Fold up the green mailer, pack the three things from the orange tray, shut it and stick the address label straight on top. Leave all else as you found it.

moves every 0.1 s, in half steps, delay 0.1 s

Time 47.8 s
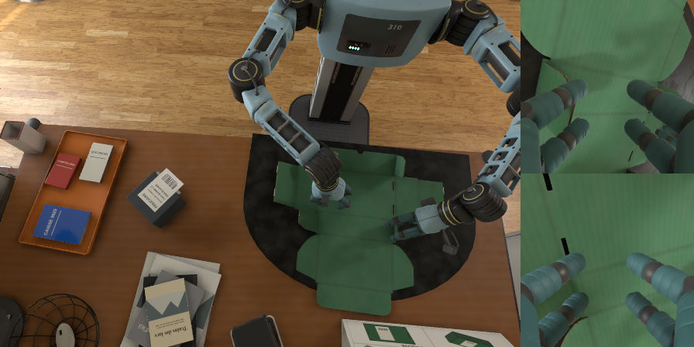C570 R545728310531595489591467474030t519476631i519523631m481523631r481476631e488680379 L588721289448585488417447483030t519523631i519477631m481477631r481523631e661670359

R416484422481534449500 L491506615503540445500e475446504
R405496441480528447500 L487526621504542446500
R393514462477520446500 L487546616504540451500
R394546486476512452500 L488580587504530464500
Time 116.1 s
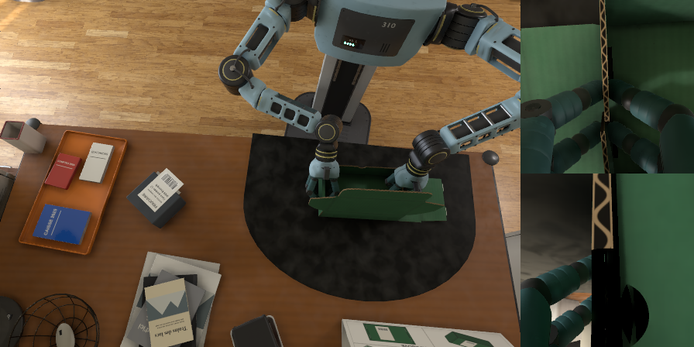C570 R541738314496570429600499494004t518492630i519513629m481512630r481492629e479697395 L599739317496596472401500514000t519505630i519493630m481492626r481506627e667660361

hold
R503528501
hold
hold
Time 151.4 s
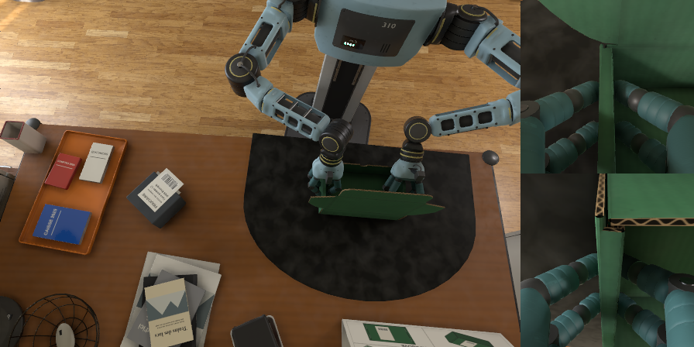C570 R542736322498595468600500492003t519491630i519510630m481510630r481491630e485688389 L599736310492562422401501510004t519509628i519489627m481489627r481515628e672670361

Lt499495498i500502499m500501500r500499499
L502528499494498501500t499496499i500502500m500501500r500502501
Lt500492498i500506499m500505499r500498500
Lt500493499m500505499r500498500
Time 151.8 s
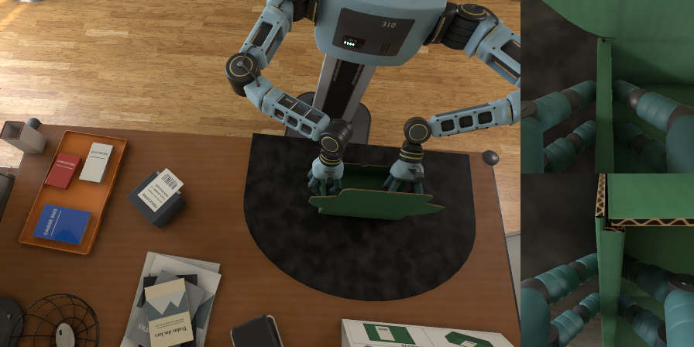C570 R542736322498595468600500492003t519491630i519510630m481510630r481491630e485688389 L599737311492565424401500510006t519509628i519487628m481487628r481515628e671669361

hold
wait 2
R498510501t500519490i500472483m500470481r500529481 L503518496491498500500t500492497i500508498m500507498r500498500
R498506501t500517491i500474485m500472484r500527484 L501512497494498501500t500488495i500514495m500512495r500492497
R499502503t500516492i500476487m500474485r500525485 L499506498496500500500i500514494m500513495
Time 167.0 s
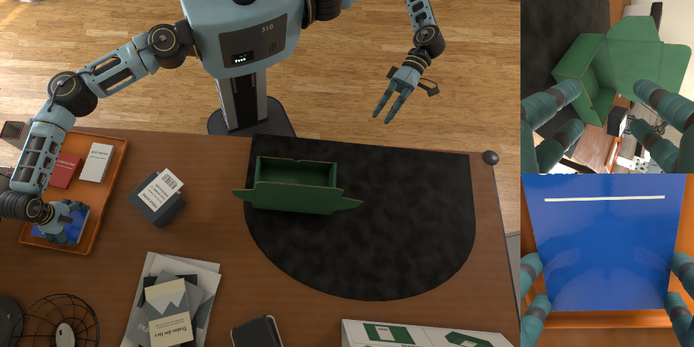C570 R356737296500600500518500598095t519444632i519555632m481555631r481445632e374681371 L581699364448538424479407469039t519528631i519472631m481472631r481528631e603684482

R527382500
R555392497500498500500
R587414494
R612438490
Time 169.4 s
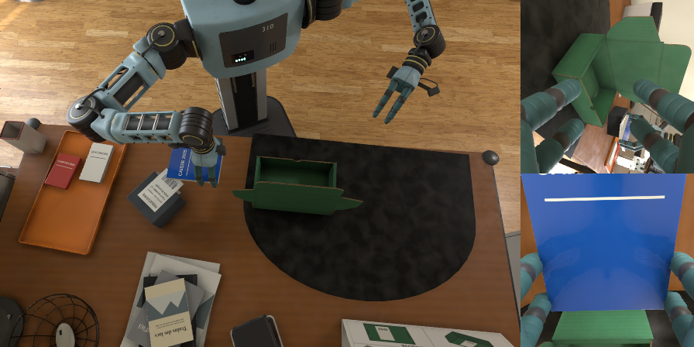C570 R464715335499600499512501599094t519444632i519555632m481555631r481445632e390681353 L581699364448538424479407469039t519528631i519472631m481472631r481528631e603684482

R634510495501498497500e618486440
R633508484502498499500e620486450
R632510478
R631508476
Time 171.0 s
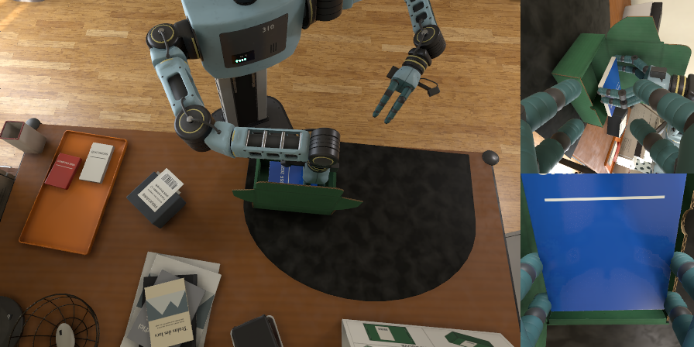C570 R532720324500600500510500599094t519444632i519555632m481555631r481445632e458677343 L581699364448538424479407469039t519528631i519472631m481472631r481528631e603684482

hold
R496500502
hold
hold
hold
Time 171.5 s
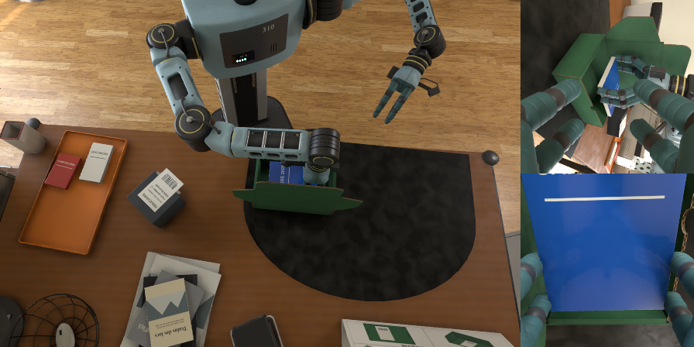C570 R532720324500600500510500599094t519444632i519555632m481555631r481445632e458677343 L581699364447538424479407469039t519528631i519472631m481472631r481528631e603684482

R498524501
R498550501
R496570502
R496574500
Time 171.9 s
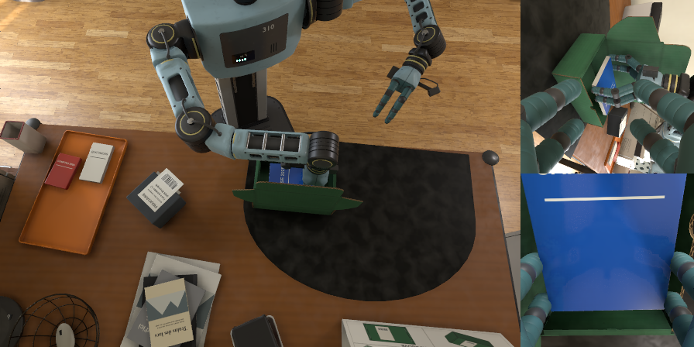C570 R532725324500600500510500599094t519444632i519555632m481555631r481445632e458679343 L581699364448538424479407469039t519528631i519472631m481472631r481528631e603684482

R496570502
R496564502
R498550501
R496536502
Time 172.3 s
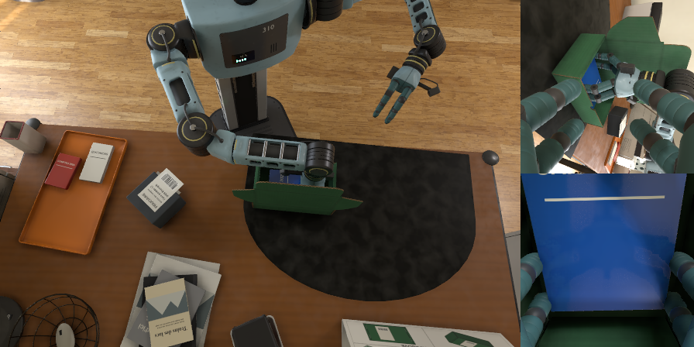C570 R532736324500600500510500599094t519444632i519555632m481555631r481445632e457684343 L581699364448538424479407469039t519528631i519472631m481472631r481528631e603684482

R498518501
hold
hold
hold
hold
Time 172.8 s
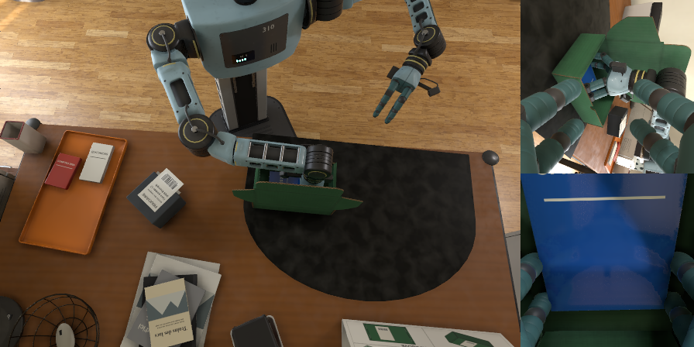C570 R532741324500600500510500599095t519444632i519555632m481555631r481445631e457687343 L581699364447538424479407469039t519528631i519472631m481472631r481528631e603684482

hold
R496500502
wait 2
Rt500510502i500484502m500483502r500516502
Rt500503501i500495501m500494501r500505501
Rt500499500i500501500m500501500r500499500
Rt500497500i500503500m500503500r500497500
Rt500497500i500503500m500503500r500497500
hold
Ri500502500m500502500
Ri500502500r500499500
R496490502r500499500
R496452502t500499500i500501500m500501500
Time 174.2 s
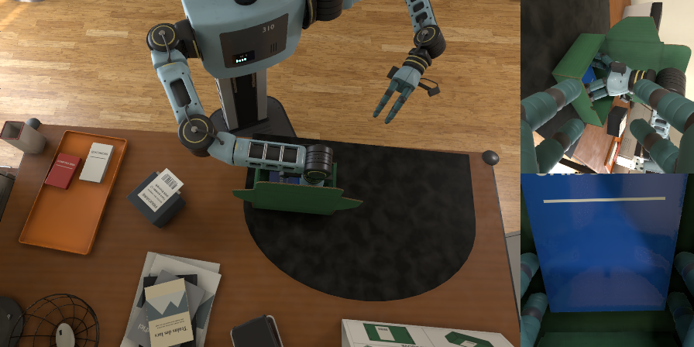C570 R532741324500600500510500599104t519440631i519560631m481560631r481440631e457687343 L581699364447538424479407469039t519528631i519472631m481472631r481528631e603684482

R492410502
R471388506500506500500
R442396514500512500500
R397430523500522500500
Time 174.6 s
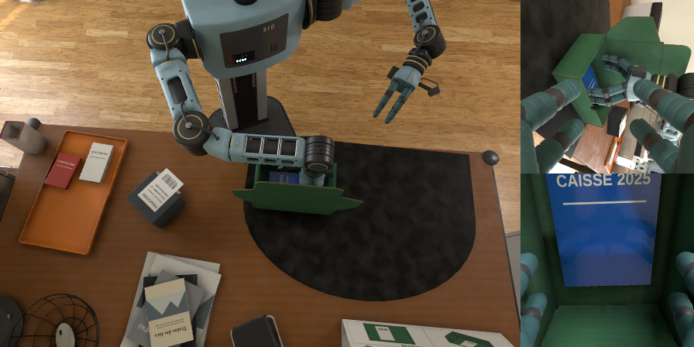C570 R529727324500600500512500599106t519439631i519561631m481561631r481439631e456682342 L582699364447538424479407469039t519528631i519472631m481472631r481528631e603684482

R360464528501528502500
R336488534501532502500
R328496536503534501500
R327498538503536501500
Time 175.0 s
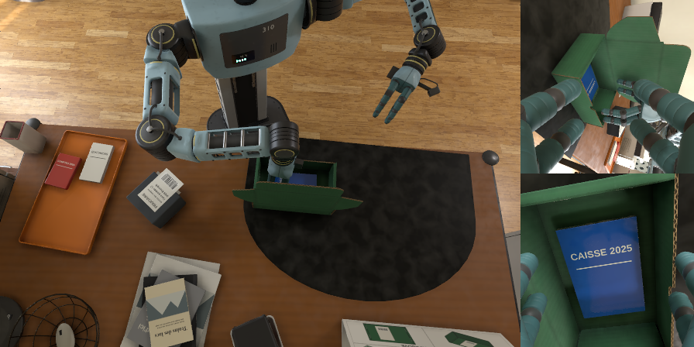C570 R507721329501600499528501596106t519439631i519561631m481561631r481439631e435680338 L581699364447538424479407469039t519528631i519472631m481472631r481528631e603684482

R327498538504536503500
R327498538504536503500
R326498537504538503500
R326500532504544503500
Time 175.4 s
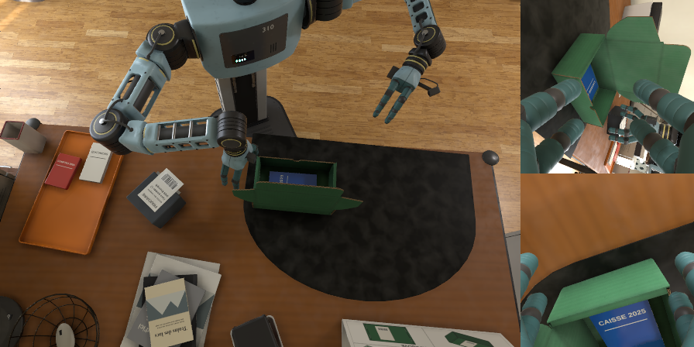C570 R481720334501600499545501589106t519439631i519561631m481561631r481439631e406681343 L581699364447537424479407469039t519528631i519472631m481472631r481528631e603684482

R327500530502548504500
R325500526502554504500
R326500523502558504500
R325500521503562501500
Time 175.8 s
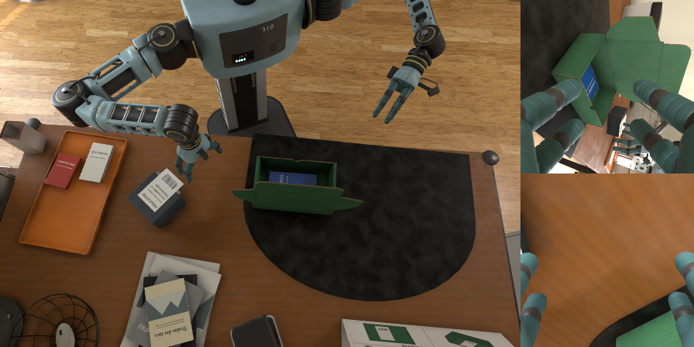C570 R448720340501600499570500571106t519439631i519561631m481561631r481439631e380680363 L581699364447538424479407469039t519528631i519472631m481472631r481528631e603684482

R326500519503562501500
R326502519501562502500e452480675
R326506519501560502500
R327514521501558502500
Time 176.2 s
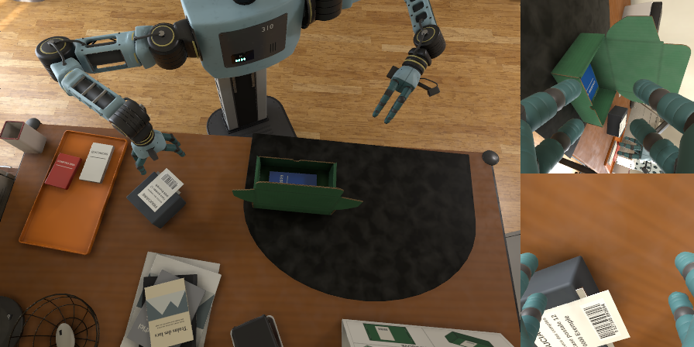C570 R419720342501600499591500541106t519439631i519561631m481561631r481439631e366675393 L581699364447538424479407469039t519528631i519472631m481472631r481528631e603684482

R327520521501556502500
R326522519502554504500e509492603
R326524519500554504500e513496579
R326524519499554503500e512502559
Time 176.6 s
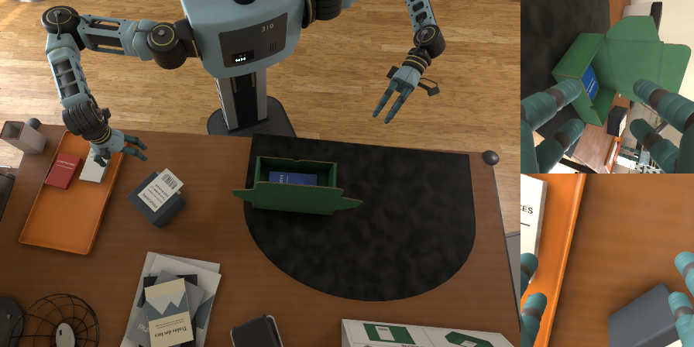C570 R389723346501600500600499510106t519439631i519561631m481561631r481439631e365673416 L581699364447538424479407469039t519528631i519472631m481472631r481528631e603684482

R335524519499550503500
R382518515501536502500
R436510510
hold
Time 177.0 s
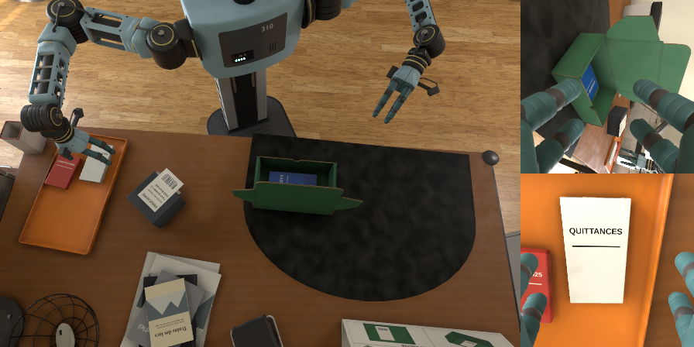C570 R365727348501600500599499484106t519439631i519561631m481561631r481439631e367673424 L581699364448538424479407469039t519528631i519472631m481472631r481528631e603684482

hold
hold
hold
hold
R502500499
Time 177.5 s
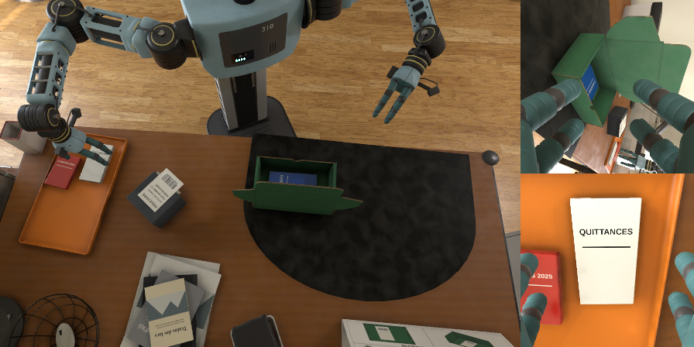C570 R363727348500600500598500482106t519439631i519561631m481561631r481439631e367672425 L581699364448538424479407469039t519528631i519472631m481472631r481528631e603684482

hold
hold
hold
R500508500t500505500i500495500m500494500r500506500
R500516500t500511500i500489500m500488500r500512500
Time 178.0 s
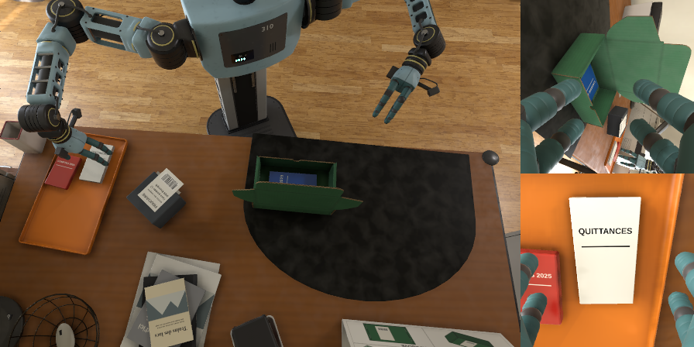C570 R364727348500600500598500482106t519439631i519561631m481561631r481439631e367672424 L581699364448538424479407469039t519528631i519472631m481472631r481528631e603684482

R500522500t500511500i500489500m500488500r500511500
R500524500t500500499i500499500m500499500r500501500
R500526500t500505500i500491501m500491501r500509501
R498526501t500501500i500498500m500498500r500502500
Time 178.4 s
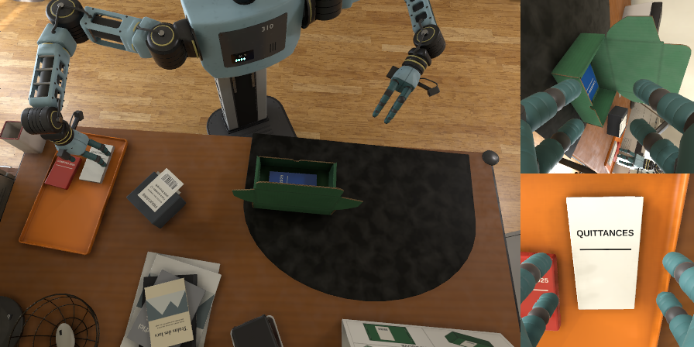C570 R363730348500600500598500482086t519449632i519551631m481551631r481449631e367672424 L581699364448538424479407469039t519528631i519472631m481472631r481528631e603684482

R497524499t500507500i500490500m500489500r500510500
R497524499t500502500i500500499m500500499r500500499
R499524498t500505500i500494500m500494500r500506500
R500526500t500499500i500503500m500504500r500497500e498512496
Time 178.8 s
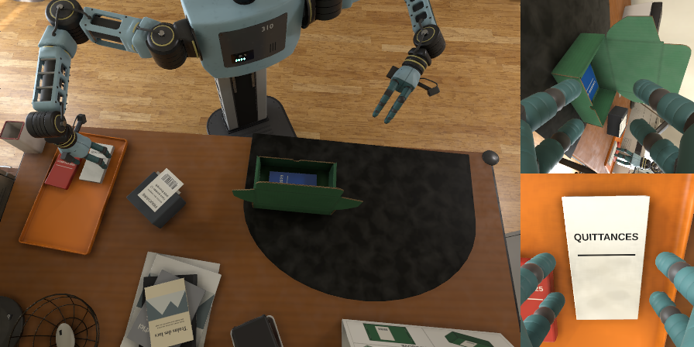C570 R363734348500600500598500482077t519452631i519545632m481545632r481455632e367673424 L581699364448538424479407469039t519528631i519472631m481472631r481528631e603684482

R500530500i500503500m500503500r500497500e498512496
R501532502
R501524502
hold
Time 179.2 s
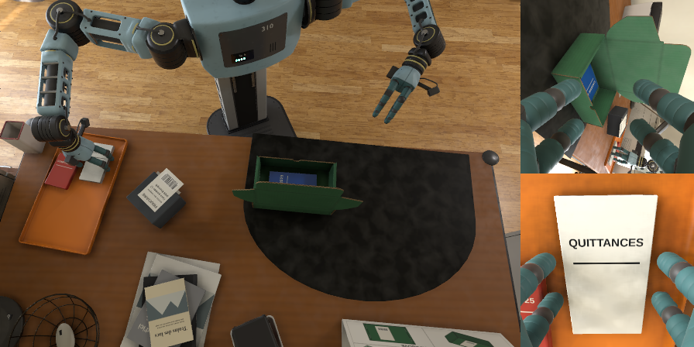C570 R363740348500600500598500482079t519452631i519547632m481547632r481453632e366674423 L581699364448538424479407469039t519528631i519472631m481472631r481528631e603684482

hold
hold
Rt500504500i500497500m500496500r500504500
hold
Rt500504500i500497500m500496500
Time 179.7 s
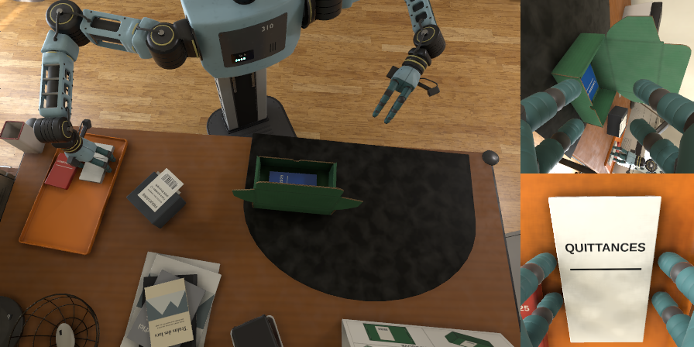C570 R363742348500600500598500482077t519454631i519547632m481546631r481454631e366674423 L581699364448538424479407469039t519528631i519472631m481472631r481528631e603684482

Rt500504500i500496500m500496500r500504500
Rt500504500m500496500r500504500
Rt500504500i500496500m500496500r500504500
Rt500499500i500496500m500501500r500504500
Rt500500499i500500499m500499500r500500499
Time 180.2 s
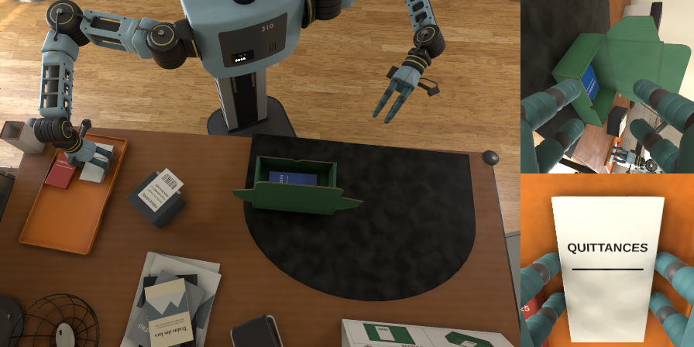C570 R363742348500600500598500482068t519459631i519543632m481542631r481458631e366674423 L581699364448538424479407469039t519528631i519472631m481472631r481528631e603684482

Rt500506499i500493499m500491499r500508499
Rt500512499i500484498m500483498r500516498
Rt500514499i500479498m500478497r500522497
Rr500521498
hold
Ri500480498
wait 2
R498496501
R498486501
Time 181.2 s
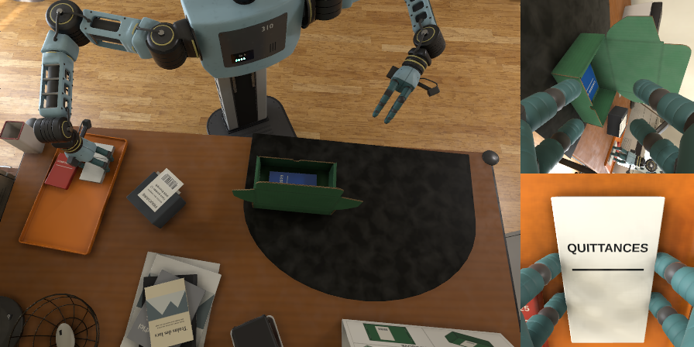C570 R363742348500600500598500482065t519460631i519541631m481541631r481460631e366674423 L581699364448538424479407469039t519528631i519472631m481472631r481528631e603684482

R500470504
R505440518500498500500
R509416536498494501500
R519410560500482500500e522492565
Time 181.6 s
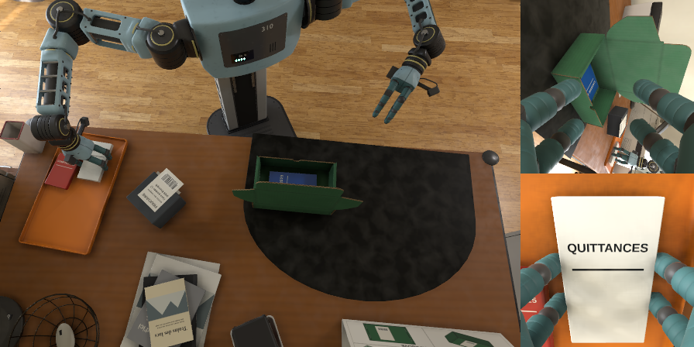C570 R363737348500600500598500482065t519460631i519541631m481541631r481460631e367673424 L581699364448538424479407469039t519528631i519472631m481472631r481528631e603684482

R533420573500470500500e527498571
R550440569502458499500
R566456552502454499500
R589474520502452499500
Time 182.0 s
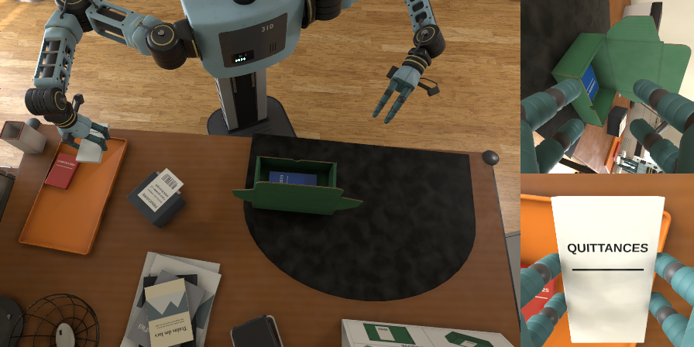C570 R368723359499600499600501497065t519460631i519541631m481541631r481460631e371672436 L581699364448538424479407469039t519528631i519472631m481472631r481528631e603684482

R608486492502452499500e489504479
R620496466502452499500e473504442
R623500451502452499500e465502413
R623500442499452498500e465504390
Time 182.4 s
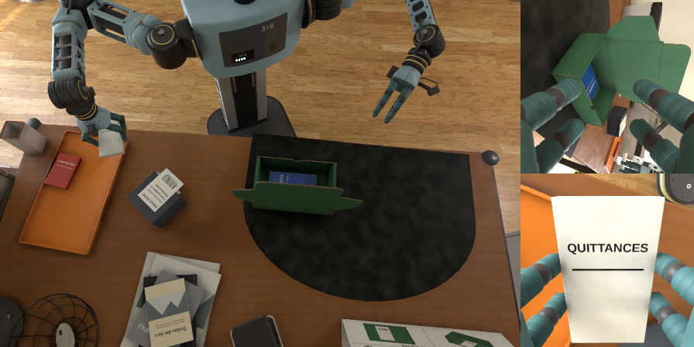C570 R385720360499600500597501525065t519460631i519541631m481541631r481460631e370672434 L581699364448538424479407469039t519528631i519472631m481472631r481528631e603684482

R624500439499452498500
R626500443499454498500
R629500450501454497500
R633500462501454497500
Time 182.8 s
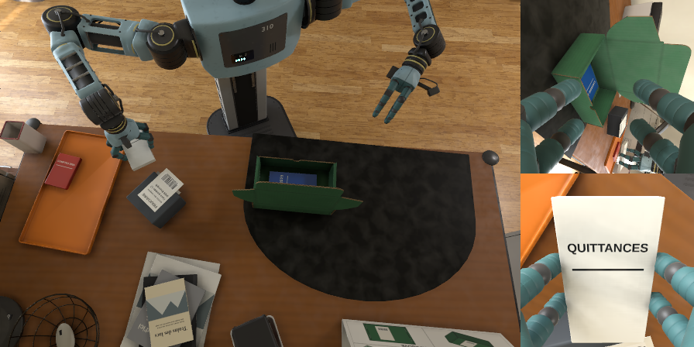C570 R403720351499600500588501548065t519460631i519541631m481541631r481460631e365672414 L581699364448538424479407469039t519528631i519472631m481472631r481528631e603684482

R636500472499454498500
R639500483499454498500
R639500490499454498500
R639500490501452497500
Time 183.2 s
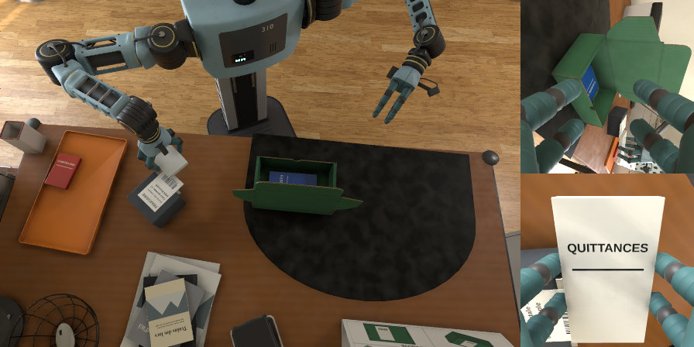C570 R428720344499600500569501572065t519460631i519541631m481541631r481460631e367675388 L581699364448538424479407469039t519528631i519472631m481472631r481528631e603684482

R639500486501452497500
R638500480499456498500e598526365
R637500473499460498500
R636498472499466498500
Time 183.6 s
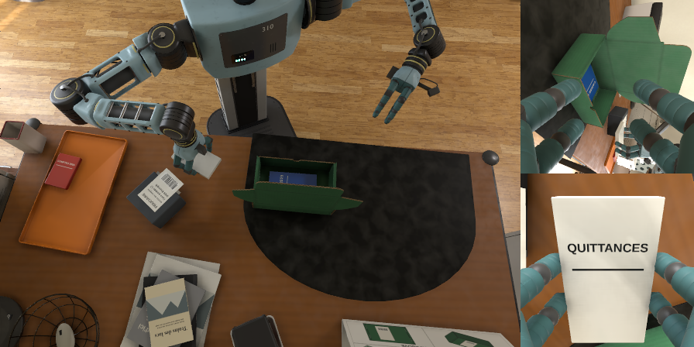C570 R452720341499600501547500588065t519460631i519541631m481541631r481460631e381681362 L581699364448538424479407469039t519528631i519472631m481472631r481528631e603684482

R635498470499470498500
R636500472498476496500
R636500472498480496500
R636500472499482498500e627480454 Le501500497
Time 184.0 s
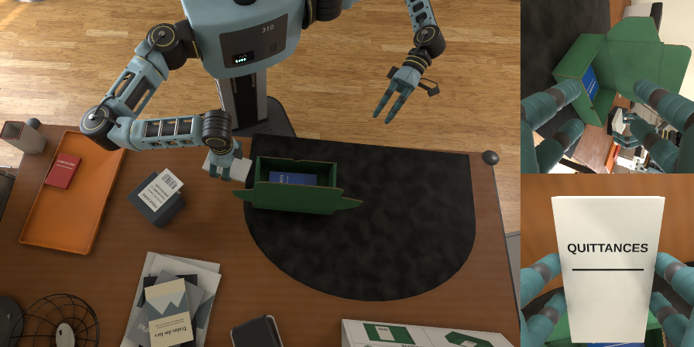C570 R475720335499600501530500595065t519460631i519541631m481541631r481460631e402683346 L581699364448538424479407469039t519528631i519472631m481472631r481528631e603684482

R636498472499482498500e630470464
R633498471497484499500
R633500471496484497500
R633500471496484497500
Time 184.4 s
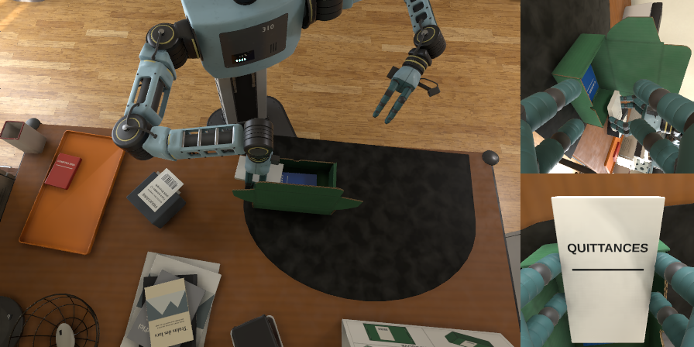C570 R498720330499600501520499598065t519460631i519541631m481541631r481460631e424680338 L581699364448538424479407469039t519528631i519472631m481472631r481528631e603684482

R628500473498484496500
R589498482498488496500
R546498493
hold
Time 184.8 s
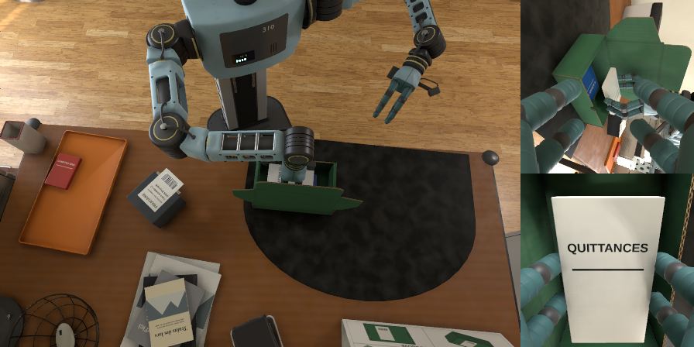C570 R519720325499600501511499599065t519460631i519541631m481541631r481460631e445678339 L582699364448538424479407469039t519528631i519472631m481472631r481528631e603684482

hold
hold
R500530500
R500560500
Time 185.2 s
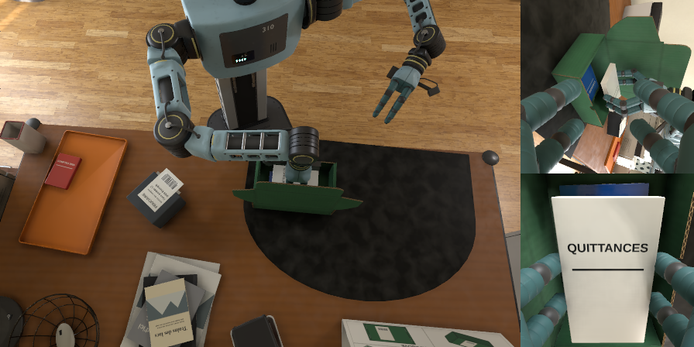C570 R521720325500600500510500599065t519460631i519541631m481541631r481460631e446678339 L581699364448538424479407469039t519528631i519472631m481472631r481528631e603684482

R497582499
R496582500
R496566500
R496548502
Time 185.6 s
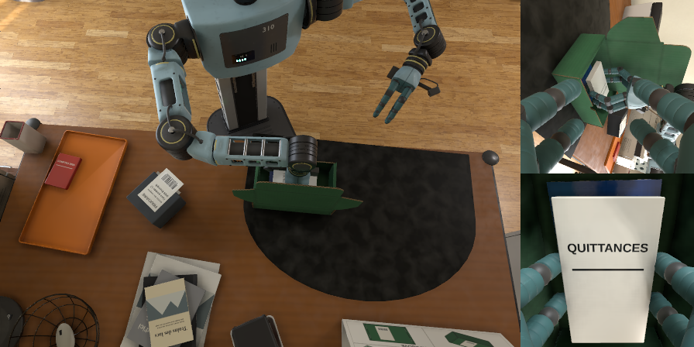C570 R521732325500600500510500599065t519460631i519541631m481541631r481460631e446683339 L581699364448538424479407469039t519528631i519472631m481472631r481528631e603684482

R498526501
hold
R498500501
hold
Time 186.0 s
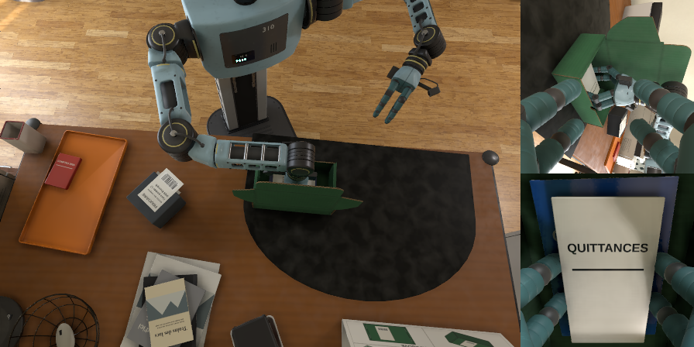C570 R521738325500600500510500599065t519460631i519541631m481541631r481460631e445686339 L581699364447538424479407469039t519528631i519472631m481472631r481528631e603685482

hold
hold
hold
R496496502
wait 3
Rt500510499i500485499m500484499r500515498
Rt500503500i500495500m500495500r500505500
Rt500499500i500501500m500501500r500499500
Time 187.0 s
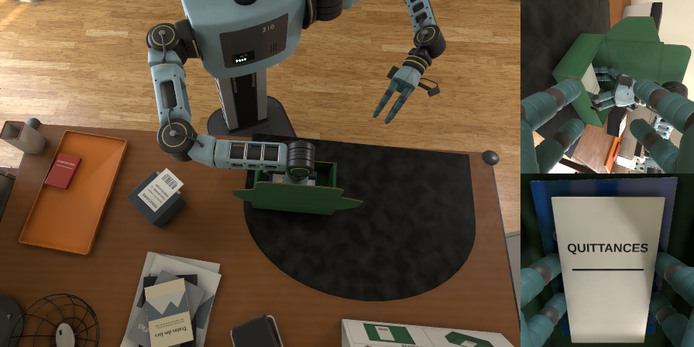C570 R521738325500600500510500599065t519460631i519542631m481541631r481460631e445686339 L581699364447538424479407469039t519528631i519472631m481472631r481528631e603685482

Rt500497500i500503500m500503500r500497500
Rt500495500i500505500m500505500r500495500
Rt500483500i500516500m500517500r500483500
Rt500476500i500522500m500523500r500476500
Rt500482500m500518500r500481500
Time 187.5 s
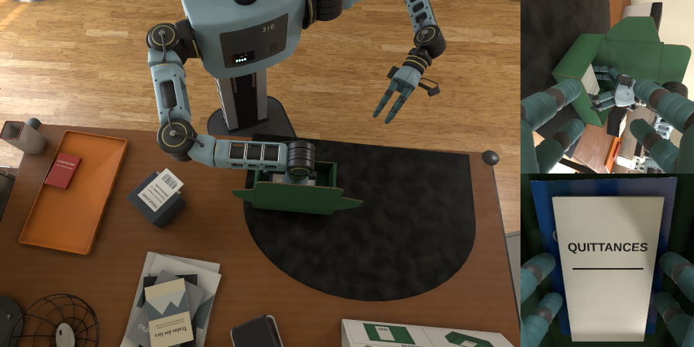C570 R521738325500600500510500599088t519447631i519552631m481552632r481449632e445686339 L581699364447538424479407469039t519528631i519472631m481472631r481528631e603684482

hold
Rt500496499
Ri500505498m500505498r500496498
Rt500495498i500506498m500506497r500495498
R498494501t500494498r500494498
R498456501i500507498m500507497r500494498
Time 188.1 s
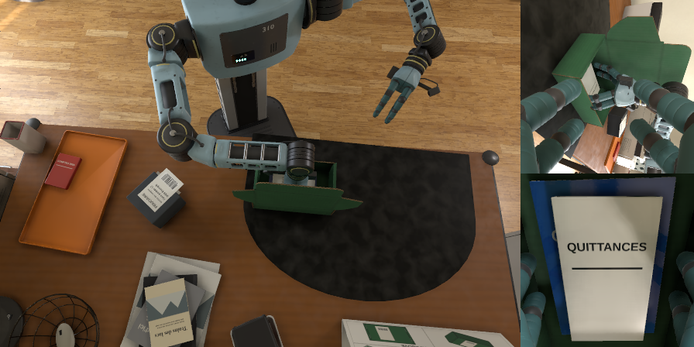C570 R521738325500600500510500599109t519437632i519562632m481562633r481437632e445686339 L581699364447538424479407469039t519528631i519472631m481472631r481528631e603684482

R490414503t500493498i500508497m500508497r500493497
R458396515i500509497m500509497
R419410530500502500500t500493497i500510496m500510496r500493497
R378442542500504500500t500492497m500510496r500492497
